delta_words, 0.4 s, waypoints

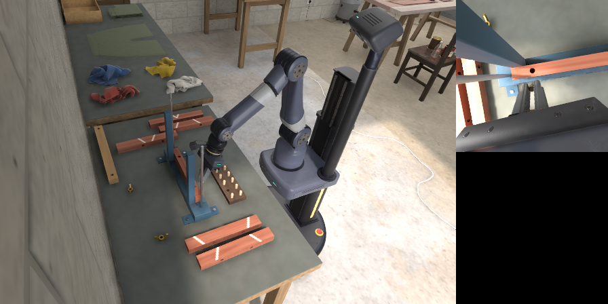R -39 898 851, -29 94 -18, -53 0 85, 11. Base. Camera 1789, 5 67 75, 100 -7 0

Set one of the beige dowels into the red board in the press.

R left 31 down 3 near 11 cw 1 close 11 B500500500
